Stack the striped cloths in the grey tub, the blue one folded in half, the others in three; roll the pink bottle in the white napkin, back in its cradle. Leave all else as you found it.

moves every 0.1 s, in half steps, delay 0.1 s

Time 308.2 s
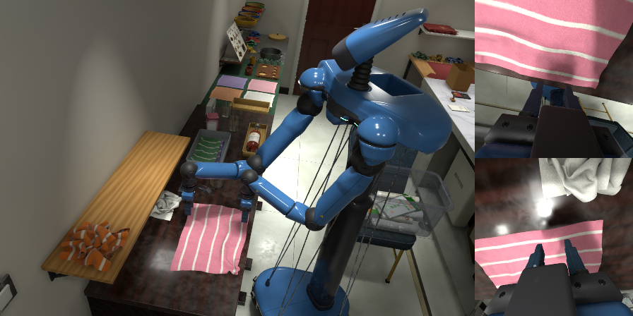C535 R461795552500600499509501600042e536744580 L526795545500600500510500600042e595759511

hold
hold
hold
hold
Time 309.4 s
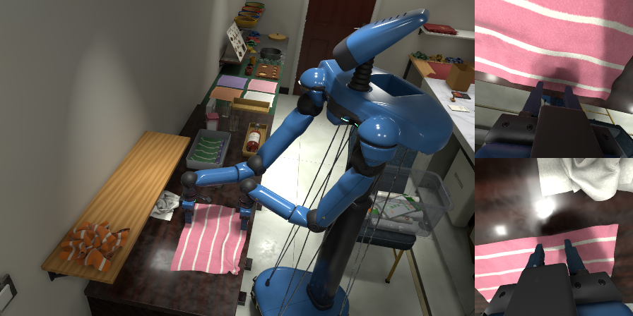C535 R462809551500600500509500600042e537745580 L526809544500600500510500600042e597760509

R502514499 L500514500
R502504499
hold
hold
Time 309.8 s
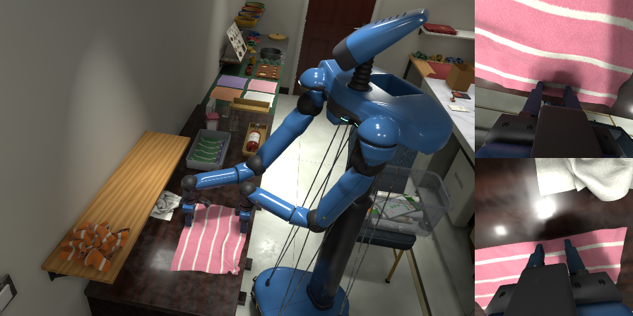C535 R462813551500600500509500600042e536745579 L526813545500600500510500600042e598760509

hold
hold
R500502500 L500502500
R500508497 L500506497
R500510497
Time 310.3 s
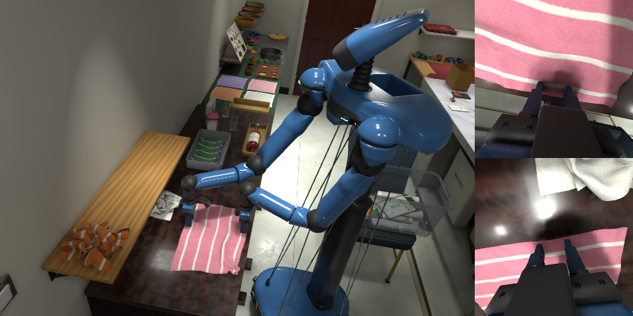C535 R462813551500600500509500600042e536745579 L526813545500600500510500600042e598760509

R502510499 L500502497
R502510499 L500504497
hold
R502508499 L499504498
L499506498
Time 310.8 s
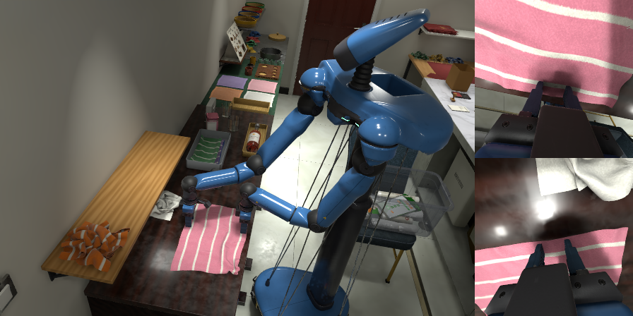C535 R462813551499600500509500600042e536744579 L526813544500600500510500600042e598760509

R502508499499500498490 L499506498500500500490
R502508499499500498490 L499504498500500500490
R502508499500500497490 L499504498499500498490
hold
R502508499500500500500
hold
